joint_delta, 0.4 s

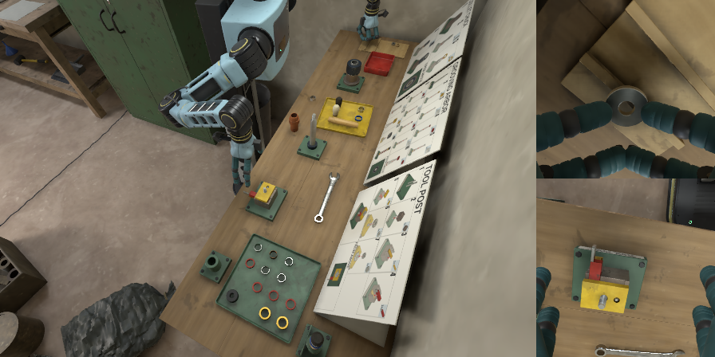R joints -64 26 89 140 -97 115 75, 123 -480 1018, 0 0 -100, 0 100 0, 112, tips 19 -66 131, 19 66 131, -19 66 131, -19 -66 131. L joints 77 85 -96 96 -93 71 -44, 410 476 883, 0 0 -100, 56 -83 0, 17, tips 19 17 108, 19 -16 108, -19 -6 108, -19 6 108. Torso joints 729. Base. Camera 393 -970 1741, -22 52 -83, 96 27 -9

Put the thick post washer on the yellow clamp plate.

Rt500500500i500500500m500500500r500500500 L537534550665490592526485t500496498i500508496m500506496r500494496 B500500500
